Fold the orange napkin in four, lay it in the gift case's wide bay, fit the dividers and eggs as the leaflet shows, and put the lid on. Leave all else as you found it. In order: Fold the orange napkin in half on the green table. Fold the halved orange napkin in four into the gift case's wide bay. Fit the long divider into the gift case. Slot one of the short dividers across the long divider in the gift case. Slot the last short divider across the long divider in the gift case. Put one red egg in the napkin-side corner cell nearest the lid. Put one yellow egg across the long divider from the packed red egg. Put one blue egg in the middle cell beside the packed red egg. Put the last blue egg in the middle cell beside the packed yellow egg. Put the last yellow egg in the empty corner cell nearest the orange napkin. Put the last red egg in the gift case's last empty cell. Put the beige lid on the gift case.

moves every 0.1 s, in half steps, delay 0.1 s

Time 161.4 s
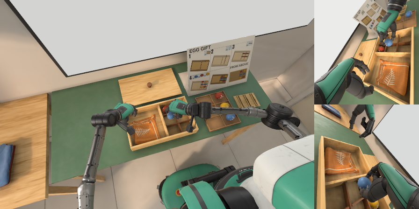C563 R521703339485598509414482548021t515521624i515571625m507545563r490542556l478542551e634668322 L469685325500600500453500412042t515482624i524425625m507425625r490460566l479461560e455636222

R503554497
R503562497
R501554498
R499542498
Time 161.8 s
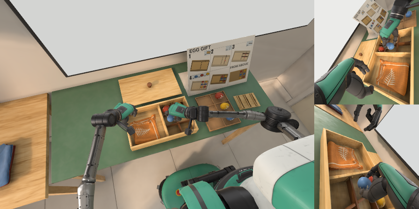C563 R521713338486599509414483548021t515521624i515571625m507545563r490542556l478542551e635671320 L469685325500600500453500412042t515482624i524425625m507425625r490460566l479461560e455636222

R500530500
hold
R502504501
hold
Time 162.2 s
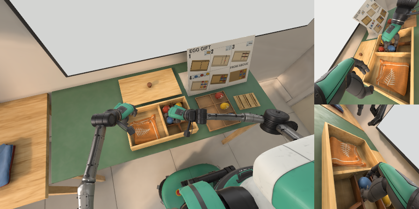C563 R521719338486599509414483548021t515522624i515571625m507545563r490542556l478542551e634674318 L469685325500600500453500412042t515482624i524425625m507425625r490460566l479461560e455636222

hold
Rt501511498i502489498r500501500
Rt500504499i501496499
Rt500499500i500501500r500499500
Rt500498500r500499500
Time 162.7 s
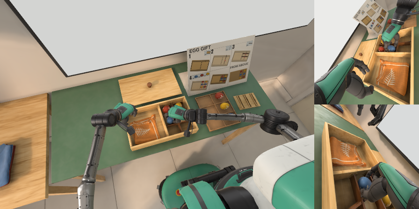C563 R521719338486599509414483548022t514522624i515572626m507545563r490543556l478542551e635674318 L469685325500600500453500412042t515482624i524425625m507425625r490460566l479461560e455636222

Rt501498500i500501500
Rt501497500i500501500
Rt501495500i500502500
Ri500502500
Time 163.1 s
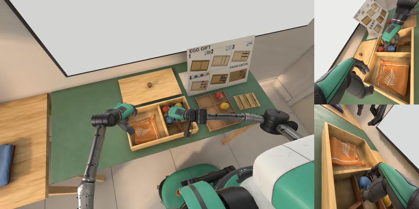C563 R521719338486599509414483548024t514521624i515575626m507545563r490542556l478542551e635674318 L469685325500600500453500412042t515482624i524425625m507425625r490460566l479461560e455636222

Rt501494500
R501500498t501494501
R501494498t501493501
R501468498
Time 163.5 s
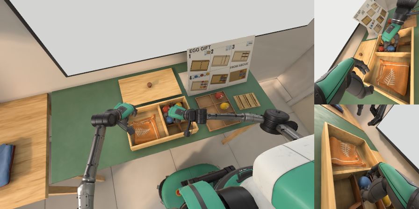C563 R521719338486599509414483548026t514519624i515577626m507545563r490542556l478542551e634674318 L469685325500600500453500412042t515482624i524425625m507425625r490460566l479461560e455636222

R505438497500502500500t502492500i500502500m500500501r500500501l500500501e503476518
R523426500498506499500i500503500m500499505r500499502l500498504e517470519
R547434503498512499500t500500499m500498507r500499506l500499503
R576460504497518497500m500498508r500499504l500499504
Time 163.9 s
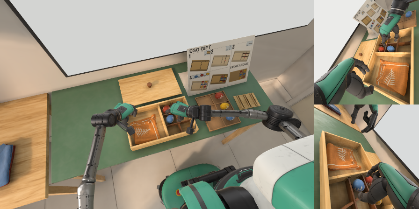C563 R526705338486599509416483552035t515511624i515579626m507543567r490541558l478541554e639669321 L469685325500600500453500412042t515482624i524425625m507425625r490460566l479461560e455636221

R598486506497524497500t499503500m500500506
R608498507497528497500m500501504r500500505l501498504
R610502506495528496500e587490478
R610500508495528496500l501499503e585482476
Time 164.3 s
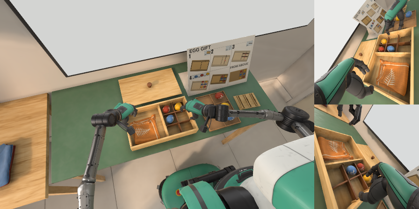C563 R548703340489599509427486567032t515514624i515579626m507544573r491540564l478539558e656668318 L469685325500600500453500412042t515482624i524425625m507425625r490460566l479461560e455636222

R608500507495528496500m500500501e585478470
R609502505495528496500e582474465
R610500506497528497500l500500501
R610500508497528497500
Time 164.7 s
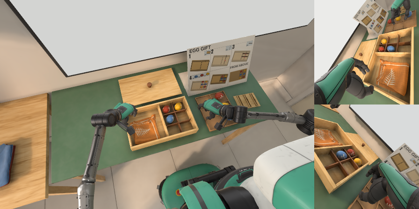C563 R571703342493599508442489581032t515514624i515579626m507544574r490541566l479539559e674662310 L469685325500600500453500412042t515482624i524425625m507425625r490460566l479461560e455636222

R608500507495526496500
R608502507495526496500
R608502507495528496500
R607504505495530496500
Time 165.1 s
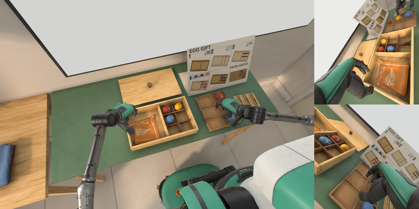C563 R591703343495600507457492590032t515514624i515579626m507544574r490541566l479539560e687655303 L469685325500600500453500412042t515482624i524425625m507425625r490460566l479461560e455636222

R600512505497528497500
R569528505497516497500
R534540503499506498500
R510530501
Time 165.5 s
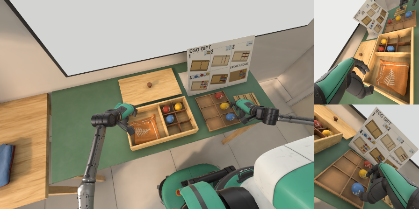C563 R609708344498600505471495596032t515514624i515579626m507544574r490541566l479539560e697643292 L469684325500600500453500412042t515482624i524425625m507425625r490460566l479461560e455636221

R502512501
hold
hold
R500522500
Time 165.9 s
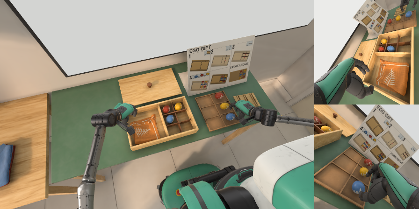C563 R610710344498600505472495596032t515514624i515579626m507544574r490541566l479539560e697644292 L469685325500600500453500412042t515482624i524425625m507425625r490460566l479461560e455636222

R500544500
R500550500
R500542500
R501526498
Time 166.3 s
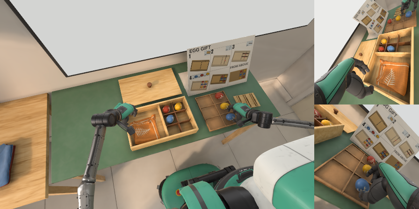C563 R610718344499600505472495596032t515514624i515579626m507544574r490541566l479539560e696647293 L469685325500600500453500412042t515482624i524425625m507425625r490460566l479461560e455636222

hold
R500500500
Rt500503500i500497500
Rt500505500i500495500
Ri500495500
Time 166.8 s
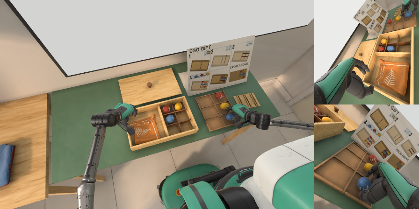C563 R610720344498600505471495596030t515515624i515578626m507544574r490541566l479539560e696649293 L469685325500600500453500412042t515482624i524425625m507425625r490460566l479461560e455636222

R500498500t500504500i500494500
Rt500504500i500494500
Rt500504500i500494500
Rt501500500i500497500
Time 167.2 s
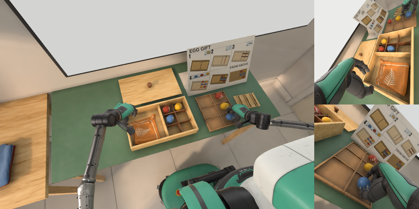C563 R610720344498600505472495596023t515519625i515572626m507544574r490541566l479539560e696649293 L469685325500600500453500412042t515482624i524425625m507425625r490460566l479461560e455636222

Rt501506499i501493498m500500499l500500499
Rt501512498i502488497m500500497r500500497l501500497
Rt501516497i502485496
R500494500i502487497m500500497
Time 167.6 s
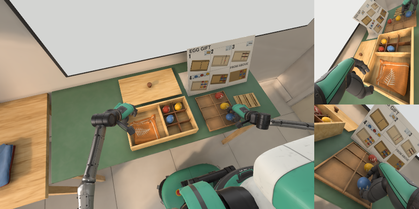C563 R610720344498600505472495596022t515520624i515570625m507544572r491541564l479539558e696649293 L469685325500600500453500412042t515482624i524425625m507425625r490460566l479461560e455636222

R500468500t501516497i502486497m500500497r499500497l501500497
R498438499m500500497
R488418499m500500497r500500497
R473414499500496500500t501515497m500500497r500501497l500500498e496484515
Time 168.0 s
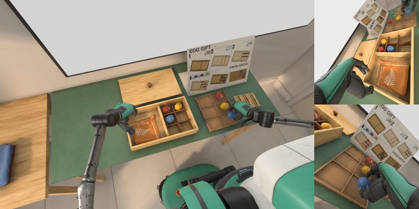C563 R609709344498600505472494596021t515520624i516570625m507544568r490540560l479539555e697645293 L469685325500600500453500412042t515482624i524425625m507425625r490460566l479461560e455636222

R446436500500484500500e481508532
R423464500502472501500i501485496m500500497r500501497l500501498
R409486500502468501500
R401496500501468502500
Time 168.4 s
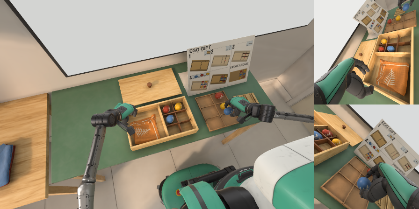C563 R597700344497600506459494591021t515520624i516570625m507544565r490541558l479540553e693647298 L469685325500600500453500412042t515482624i524425625m507425625r490460566l479461560e455636221

R398502501501468502500m500501498r499501499l500501499
R398500501503468503500
R399500499503468503500
R399500499503468503500e428526544
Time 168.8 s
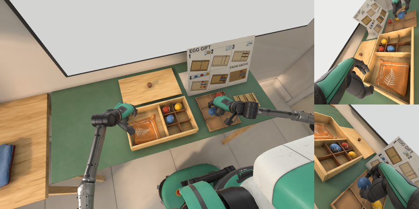C563 R575700344495600506438492578022t515520624i515570625m507545563r490542557l478541551e679659309 L469685325500600500453500412042t515482624i524425625m507425625r490460566l479461560e455636222

R399500499503468503500r500501499l500501499
R400500501503470503500
R400500501503470503500
R404500501503470503500
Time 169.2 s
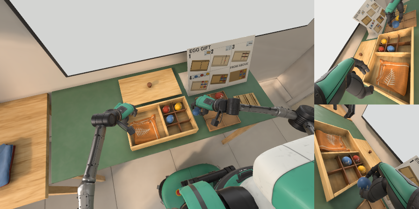C563 R553701344493600506422491562022t515520624i515570625m507545563r490543556l478542551e662664317 L469685325500600500453500412042t515482624i524425625m507425625r490460566l479461560e455636222

R425508500501476502500
R451514499501484502500
R477510500
hold
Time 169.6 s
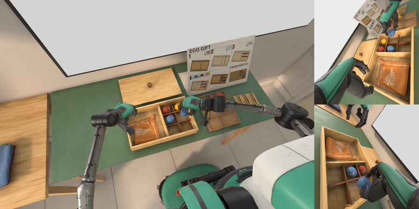C563 R538702343491599505413489549022t515520624i515570625m507545563r490543556l478542551e649666321 L469685325500600500453500412042t515482624i524425625m507425625r490460566l479461560e455636222

R502500501
hold
hold
R499528502
R501554502499500502500
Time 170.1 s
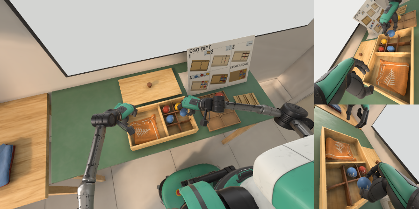C563 R538703343490599506413489549022t515520624i515570625m507545563r490543556l478542551e648666321 L469685325500600500453500412042t515482624i524425625m507425625r490460566l479461560e455636222

R502564501e503516488
R502554501
R500542500
R499530498
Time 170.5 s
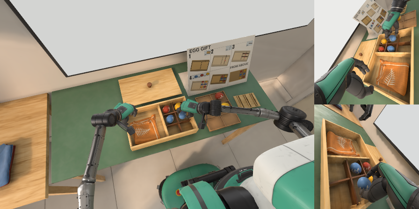C563 R538715344490599505414488549022t515520624i515570625m507545563r490543556l478542551e649670319 L469685325500600500453500412042t515482624i524425625m507425625r490460566l479461560e455636221

R500516500
hold
hold
hold
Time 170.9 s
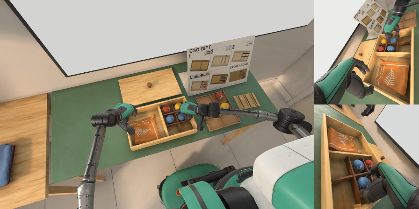C563 R538719344489599505414488549022t515520624i515570625m507545563r490543556l478542551e649671318 L469685325500600500453500412042t515482624i524425625m507425625r490460566l479461560e455636222

Rt501508499i501493499
Rt500501500i500499500
Rt500499500i500501500
Rt500498500i500501500
Rt500498500i500502500
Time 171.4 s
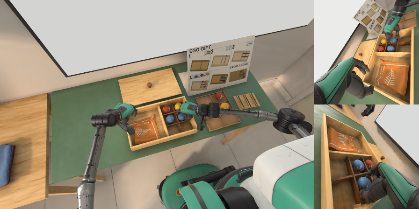C563 R538719344489599505414488549025t515518625i515572626m507545563r490543556l478542551e649671318 L469685325500600500453500412042t515482624i524425625m507425625r490460566l479461560e455636222

Rt500497500i500502500
Ri500503500
Rt500497500i500502500
hold
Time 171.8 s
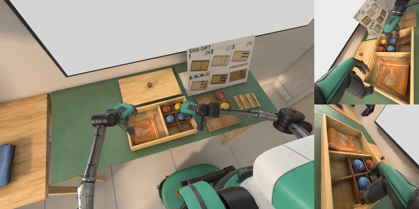C563 R538719344489599505414488549027t515517625i515574626m507545563r490543556l478542551e649671318 L469685325500600500453500412042t515482624i524425625m507425625r490460566l479461560e455636222

Rt500497500
R501482498t501497500
R501448498
R513426504500504500500t501495500i500504500m500499503r500499502l500499502
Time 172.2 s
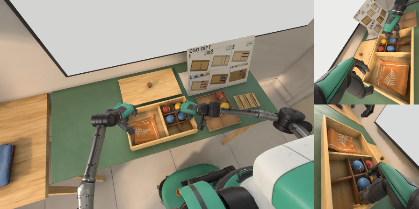C563 R538716343489599505413488549030t515515625i515575626m507545563r490543556l478542551e649671318 L469685325500600500453500412042t515482624i524425625m507425625r490460566l479461560e455636222

R537428510501512498500t500499500m500499507r500499504l500499503
R566450516499522498500m500498507r500497505l501498506
R591476525496530499500t500502500m500500506r500499506l501499503
R606494529497534497500m500500505e579480476
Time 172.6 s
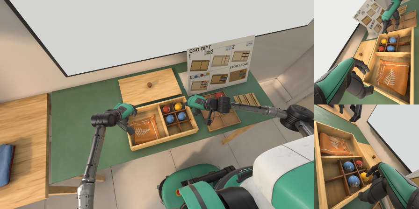C563 R548703346491599506420489559033t515513625i515579626m507543570r490541560l478540555e655666319 L469685325500600500453500412042t515482624i524425625m507425625r490460566l479461560e455636222

R610500528497536497500r500501504l500500502e578474472
R610498530497536497500r500500502
R610498530497536497500r500500502
R610500530497538497500l500500502
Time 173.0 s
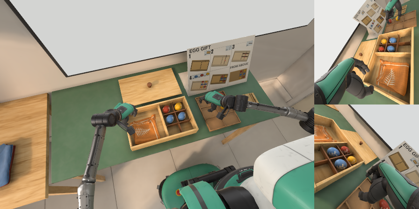C563 R571703353494600506438491578032t515514625i515579626m507543574r490541565l478540557e671661313 L469684325500600500453500412042t515482624i524425625m507425625r490460566l479461560e455636221

R610500530497538497500r500499501
R608502530497536497500
R605506527497536497500l501500501
R583518521499530498500
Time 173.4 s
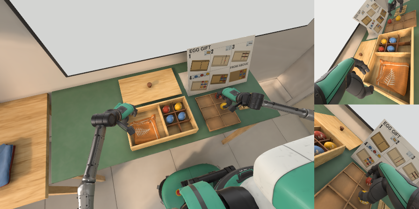C563 R598703360497600505464494593032t515514625i515579626m507543574r490540566l478540559e688653303 L469685325500600500453500412042t515482624i524425625m507425625r490460566l479461560e455636222

R550536514499516498500l501499501
R521538506
R506522502
hold
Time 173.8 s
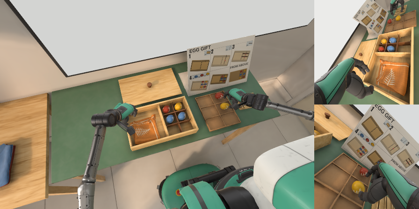C563 R605709362498600504471495596032t515514625i515579626m507543574r490540566l479539560e690652300 L469685325500600500453500412042t515482624i524425625m507425625r490460566l479461560e455636221

hold
hold
R500522500e497502503
R500544500502502501500
R500550500
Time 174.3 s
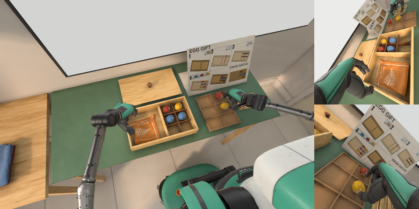C563 R605713362499600505471495596032t515514625i515579626m507543574r490540566l479539560e689653300 L469685325500600500453500412042t515482624i524425625m507425625r490460566l479461560e455636222

R501542498
R501524498
R500508500
hold
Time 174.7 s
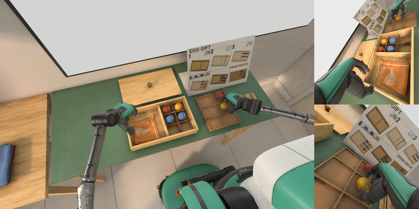C563 R605720362498600505472494596032t515514625i515579626m507543574r490540566l479539560e689655300 L469685325500600500453500412042t515482624i524425625m507425625r490460566l479461560e455636222

Rt500503500i500497500
Rt500505500i500495500
Ri500494500
Rt499505500i500494500
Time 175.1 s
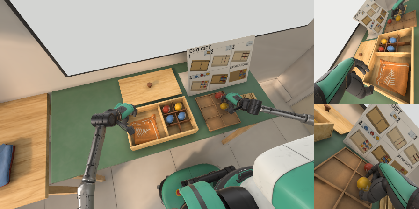C563 R605720362498600505472494596027t516517625i515575626m507543574r490540566l479539560e689656300 L469685325500600500453500412042t515482624i524425625m507425625r490460566l479461560e455636222

Rt499504500i500494500
Rt500501500i500494500
Rt500503499i500496499
Rt501509498i501491498m500500498r500501498l500501498
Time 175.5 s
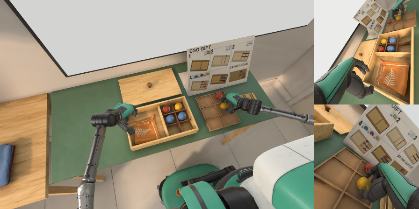C563 R604720362498600505472494596023t515519625i515571626m507543574r490540566l479539560e689656300 L469685325500600500453500412042t515482624i524425625m507425625r490460566l479461560e455636222

Rt501516497i502487497m500500497r500500497l501500497
Ri502486497m500500497
R500494500t501516497i502485496m500500497r500500497l501500497
R500466500m500500497r500500497
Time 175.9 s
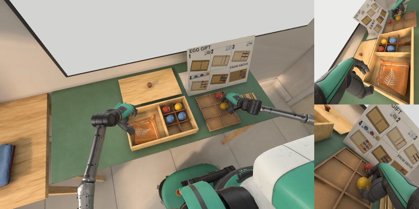C563 R605720362498600505472494596021t515520624i515570626m507543571r490540563l479539557e689656300 L469685325500600500453500412042t515482624i524425625m507425625r490460566l479461560e455636222

R499436498m500500497l500500498
R488414492501498498500m500500497r500500497l500500498
R471412486500494500500
R443436474500484500500m500500497r500501497l500501498
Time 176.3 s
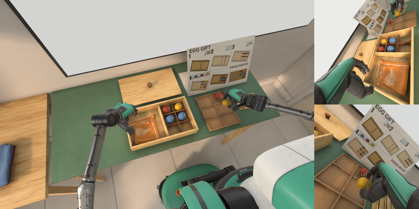C563 R602704361498600506470494595021t515520624i515570625m507543567r490540559l479539554e689652302 L469684325500600500453500412042t515482624i524425625m507425625r490460566l479461560e455636222

R421468464500472500500e469516531
R408490456498468501500e459524534
R405496455499470502500m500501498r500501498l500501498
R405500455499472502500
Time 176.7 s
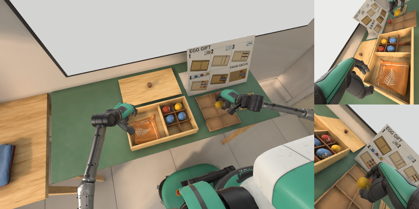C563 R586700353497600505453495588021t515520624i515570625m507543565r490540558l479540553e683655307 L469685325500600500453500412042t515482624i524425625m507425625r490460566l479461560e455636222

R405500455499472502500
R405500455499470504500m500501499r499502499l500501499
R407500454499470502500e436524530
R407500454499470502500e431520531
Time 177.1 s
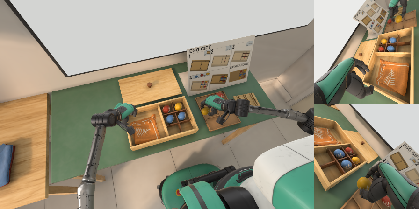C563 R565700343495600503435494576022t515520624i515570625m507545563r490542556l478542551e670663313 L469685325500600500453500412042t515482624i524425625m507425625r490460566l479461560e455636222

R405500455499472502500e426518527
R405502455499472504500
R405498455499470504500
R407500454499470502500
